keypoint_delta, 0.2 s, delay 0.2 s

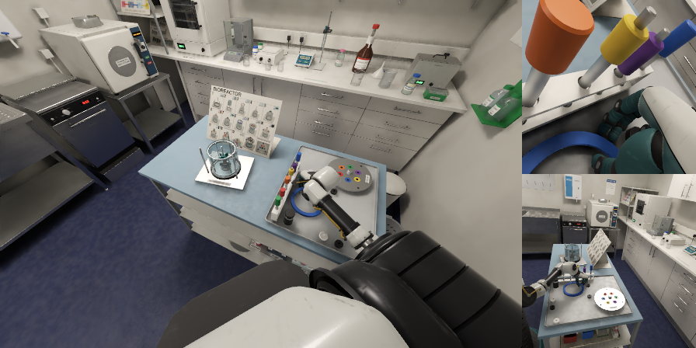R 197 668 473, 0 100 -1, -14 1 99, 23, tips 15 29 125, 24 66 126, 7 67 125, -10 40 66, -21 39 60. Base. Head -25 50. Camera 688, 0 77 64, 100 0 0

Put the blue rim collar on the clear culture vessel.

R500500500497500522503500477t500509500i500489500m500491500r500500500l500500500 B500500500 E501500
